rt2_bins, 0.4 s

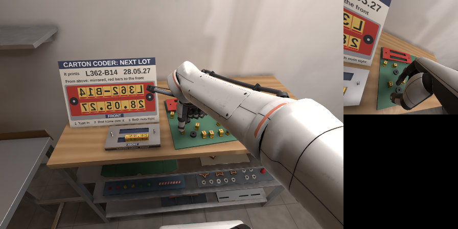R 497 60 95, -7 4 -100, 90 -43 -8, 18, tips 29 33 177, 30 81 178, 9 62 105, -14 57 94, -31 56 87. Base. Camera 23 151 593, 73 -5 -68, -7 -100 0

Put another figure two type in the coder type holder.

0 128 56 124 128 125 89 222 128 128 128 128 128 128 128 128 128 128 128 128 128 128 128 128 128 128
